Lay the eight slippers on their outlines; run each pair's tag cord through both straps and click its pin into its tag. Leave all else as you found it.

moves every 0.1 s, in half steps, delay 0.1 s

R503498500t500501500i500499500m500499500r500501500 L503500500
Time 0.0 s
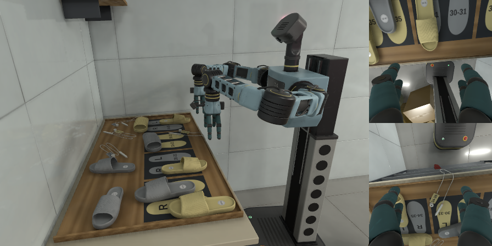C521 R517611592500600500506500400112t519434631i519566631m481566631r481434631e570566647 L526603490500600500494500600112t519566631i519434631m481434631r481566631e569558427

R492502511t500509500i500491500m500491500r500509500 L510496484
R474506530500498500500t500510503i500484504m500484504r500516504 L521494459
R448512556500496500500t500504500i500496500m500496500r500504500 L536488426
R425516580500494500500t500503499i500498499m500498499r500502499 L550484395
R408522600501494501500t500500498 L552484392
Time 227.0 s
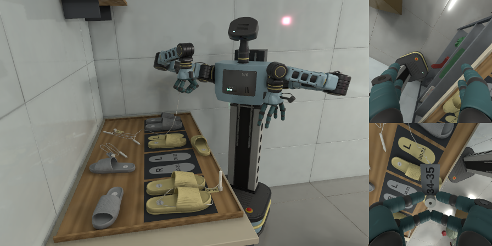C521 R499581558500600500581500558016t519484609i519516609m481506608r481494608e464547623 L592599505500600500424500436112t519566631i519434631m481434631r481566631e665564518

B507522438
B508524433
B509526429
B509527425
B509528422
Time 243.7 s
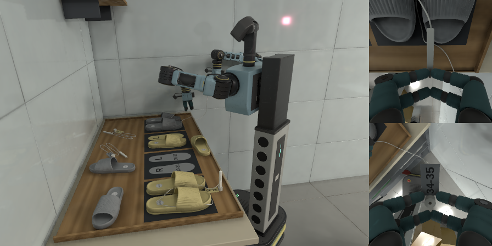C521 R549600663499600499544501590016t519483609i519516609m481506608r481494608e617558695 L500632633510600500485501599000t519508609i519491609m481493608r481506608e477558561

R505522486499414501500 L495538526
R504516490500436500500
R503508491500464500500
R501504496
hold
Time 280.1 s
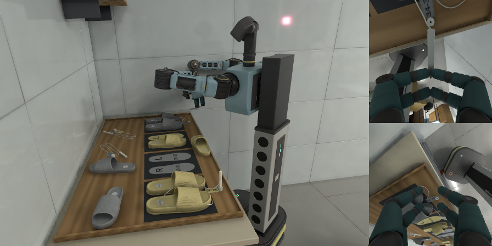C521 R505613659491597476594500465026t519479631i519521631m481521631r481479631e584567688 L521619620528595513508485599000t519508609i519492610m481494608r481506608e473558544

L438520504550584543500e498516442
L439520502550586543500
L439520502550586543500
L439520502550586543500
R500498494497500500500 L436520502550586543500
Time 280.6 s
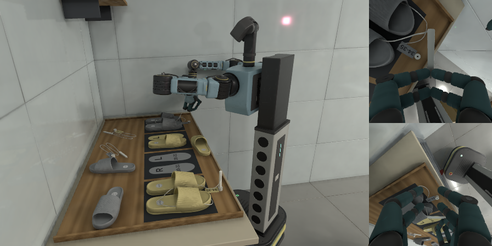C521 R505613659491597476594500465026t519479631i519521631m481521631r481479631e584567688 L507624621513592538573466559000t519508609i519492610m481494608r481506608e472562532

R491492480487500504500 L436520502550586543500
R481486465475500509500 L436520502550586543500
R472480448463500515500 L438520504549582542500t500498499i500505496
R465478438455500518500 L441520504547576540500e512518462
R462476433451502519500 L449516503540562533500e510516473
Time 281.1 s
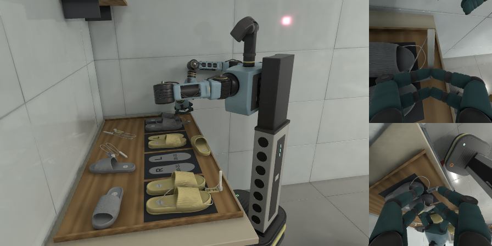C521 R501611652486592462594500465026t519479631i519521631m481521631r481479631e584569688 L493628623518578559598482493000t519509609i519492609m481494608r481506608e475568517

R462476433451502519500 L463510503530546526500
R468478438455500518500 L479504502519528515500
R474480449463500515500 L493502502509514508500
R484486468476500510500
hold
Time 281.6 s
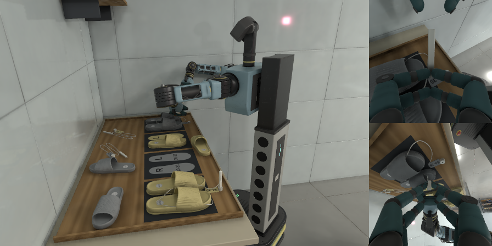C521 R493606639476573436594500465026t519479631i519521631m481521631r481479631e581576686 L487630623524570567594500466000t519509609i519492609m481494608r481506608e476571513

L503498500
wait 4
R504500499
hold
hold
hold
R498514487501500499500
R494526475503500497500
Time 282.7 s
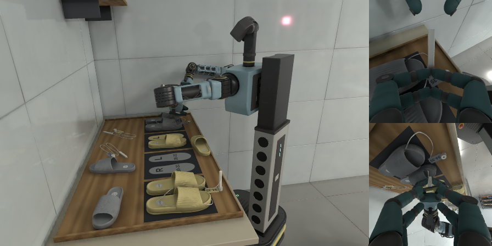C521 R493606637475571434594500465026t519479631i519521631m481521631r481479631e581578686 L487630624524571567594500466000t519509609i519492609m481494608r481506608e476571513

R490534468
R490532468
R490530470
R493528473
R497518483
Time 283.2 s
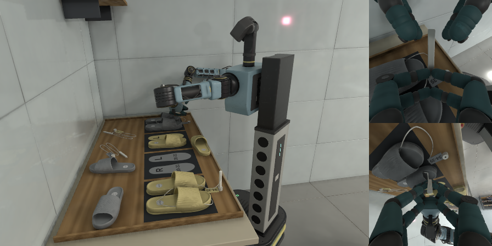C521 R490612632476572435594499465026t519479631i519521631m481521631r481479631e578580683 L487630623524571567594500466000t519509609i519492609m481494608r481506608e476571513

R501508490
hold
hold
R503500500
hold
Rt500505500i500495500m500495500r500505500
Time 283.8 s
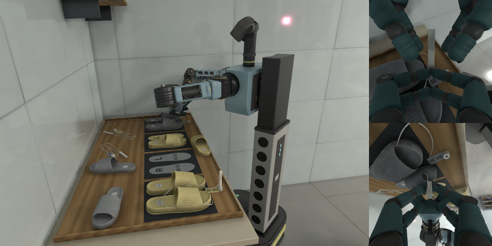C521 R490614630476572435594499465026t519479631i519521631m481521631r481479631e578581682 L487630623524571567594500466000t519509609i519492609m481494608r481506608e476571513

hold
Rt500505500i500495500m500495500r500505500
Rt500505500i500495500m500495500r500505500
Rt500505500i500495500m500495500r500505500 Lt500497498i500504498
Rt500505500i500495500m500495500r500505500
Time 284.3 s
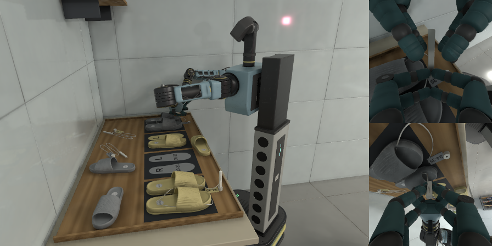C521 R490614630476572435594499465013t519485631i519515631m481515631r481485631e577581682 L487630623524571567594500466000t519509609i519492609m481494608r481506608e476571513

Rt500503500i500495500m500495500r500505500
Rt500499500i500495500m500495500r500505500
Rt500499500i500499500m500495500r500505500
Rm500495500r500505500
Rt500503499i500498499m500499499r500501499
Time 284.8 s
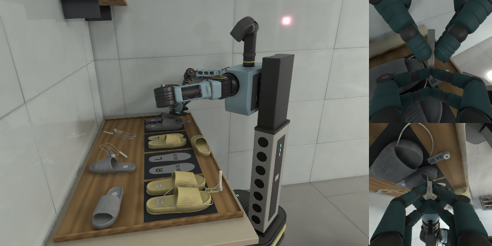C521 R490614630476572435594499465008t519486632i519511631m481509631r481491631e577581682 L487630623524571567594500466000t519509609i519492610m481494608r481506608e476571513

Rt500512495i500484493m500486493r500514493
Rt500520490i500471483m500474483r500526483
Rt500525486i500464475m500467476r500532476
Rm500469477
Rt500523487
Ri500466476
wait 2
Lt500499499i500502498m500501499r500499499
Lt500501500i500501500m500499500r500499500
Lt500502500i500498500m500498500r500502500
Lt500505500i500495500m500496500r500505500
Lt500510500i500488500m500490500r500511500
Lm500490501r500511501
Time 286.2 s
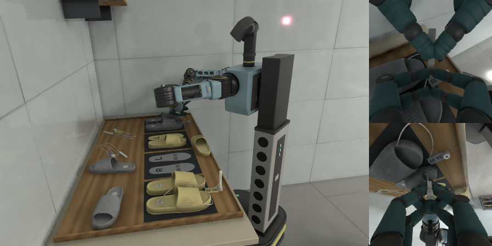C521 R490614630476572435594499465003t519489630i519509631m481505630r481495630e577581682 L487630623524571567594500466004t519511609i519491610m481492608r481508608e476571513

hold
hold
Li500499499m500498500
hold
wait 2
R504494504503498500500 L494500475
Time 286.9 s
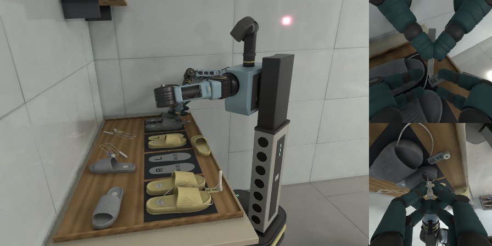C521 R490614630476572435594499465003t519489630i519509631m481505630r481495630e577581682 L487630623524571567594500466023t519519609i519481609m481481609r481519609e476571513

R509490506507498498500 L485496449496500501500
R513492496521500493500 L478474422480500506500
R518498479538500487500 L475446411462500513500
R522506463553500480500t500522488i500465475 L475414406441502521500
R523514456565500477500 L473390404427500526500
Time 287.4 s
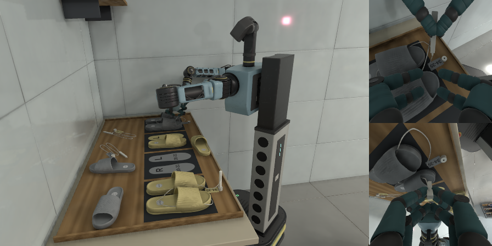C521 R491614628480581445594499465003t519489630i519509631m481505630r481495630e576577682 L483625611521579557594500466023t519519609i519481609m481481609r481519609e480570505

R525518452572500475500 L473380407420500531500
R525520452573500476500 L476382413420500531500e479438553
R522516457565500479500t500523487i500466476 L482400427431500525500e482440553
R519512466551500482500 L487422445448500519500
R514506480532500490500 L494452466466500512500
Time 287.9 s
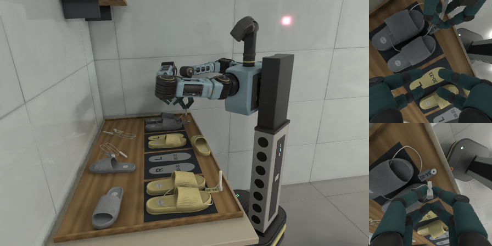C521 R496618620496599490594500465003t519489630i519509631m481505630r481495630e563563670 L477604592504599511594500465023t519519609i519481609m481481609r481519609e478559509

hold
hold
hold
hold
hold
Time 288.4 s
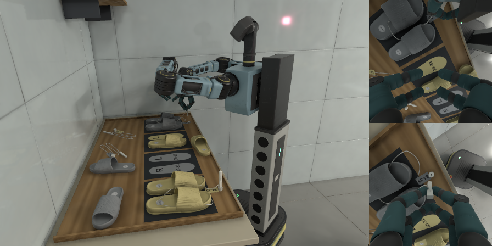C521 R497619618500600500594501465003t519489630i519509631m481505630r481495630e559560664 L476599589500600500594499465023t519519609i519481609m481481609r481519609e477555513

R510518507499500496500
R516538515496500493500
R516548518
R510546513
R507530507499500499500
R504516501
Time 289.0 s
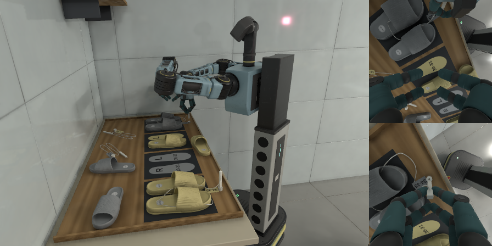C521 R499626621503600498594497465003t519489630i519509631m481505630r481495630e560564666 L476599589500600500594499465023t519519609i519481609m481481609r481519609e477555513

hold
hold
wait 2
R500498500
hold
hold
